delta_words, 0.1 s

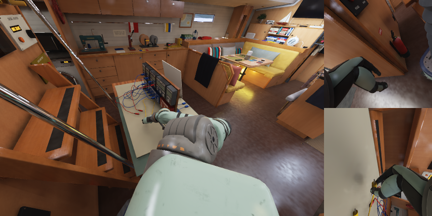R -86 587 527, -17 74 65, -97 0 -25, 2, tips 13 30 104, 13 51 105, 6 37 55. L -215 881 -372, 0 100 0, 89 0 -46, 13, tips 13 -21 105, 13 -57 105, 5 -37 62. Base. Head -72 40. Camera 1471, 3 66 75, 100 -4 0

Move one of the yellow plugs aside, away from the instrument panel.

R right 7 up 4 near 38 tipnear 1 ccw 10 close 1t501508497i501491497m500501498 L right 0 tipaway 0t500500500i500500500m500500500 B500500500
